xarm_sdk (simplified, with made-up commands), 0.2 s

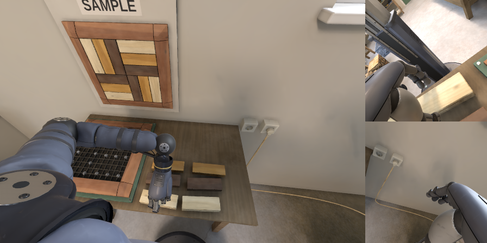R 381 -361 386, 0 0 -100, 100 0 0, 96, tips 15 -12 123, 21 106 124, 4 106 125, -13 107 122, -28 104 102. L 247 189 49, -2 0 -100, 97 26 -2, 53, tips 15 -13 125, 24 -81 126, 6 -81 126, -10 -40 66, -21 -39 59. Base. Head 24 47. Camera 123 32 655, 62 28 -73, 41 -91 0
right.set_servo_cartesian([380.8, -360.5, 385.5, -180.0, 0.0, 90.0])
right.set_gripper_position(850)
right.move_thumb(14.9, -12.0, 123.1)
right.move_index(21.1, 105.6, 124.2)
right.move_middle(3.9, 106.3, 125.3)
right.move_ring(-12.5, 106.7, 121.6)
right.move_little(-28.1, 104.4, 102.2)
left.set_servo_cartesian([247.1, 188.7, 49.2, -178.8, -0.5, 105.1])
left.set_gripper_position(471)
left.move_thumb(15.1, -12.6, 124.6)
left.move_index(23.9, -80.7, 125.7)
left.move_middle(6.4, -81.0, 125.7)
left.move_ring(-9.9, -40.0, 65.8)
left.move_little(-21.1, -38.8, 59.3)
base.move(0.0, 0.0, 0.0)
head.move(24.0, 47.0)

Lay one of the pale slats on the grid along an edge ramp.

right.set_servo_cartesian([380.5, -360.2, 385.7, -180.0, 0.0, 90.0])
left.set_servo_cartesian([247.8, 189.0, 48.5, -179.0, -0.3, 105.1])
left.set_gripper_position(469)
left.move_thumb(14.9, -12.4, 124.6)
left.move_index(23.9, -80.6, 125.7)
left.move_middle(6.4, -80.8, 125.7)
left.move_ring(-10.0, -40.2, 65.6)
left.move_little(-20.9, -38.8, 59.4)
